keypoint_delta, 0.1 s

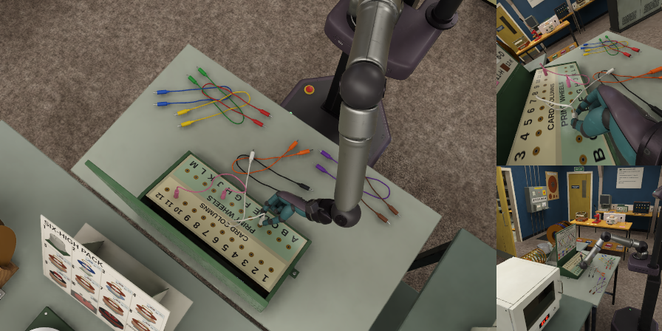R 39 1283 280, -73 53 -43, -40 17 90, 2, tips 16 34 124, 16 57 125, 7 45 62, -10 43 56, -22 42 51. Base. Camera 2192, -1 95 32, 100 1 0

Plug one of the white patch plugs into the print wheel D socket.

R499504499499500503502499495t500508498i501492498r500500500l500500500 B500500500
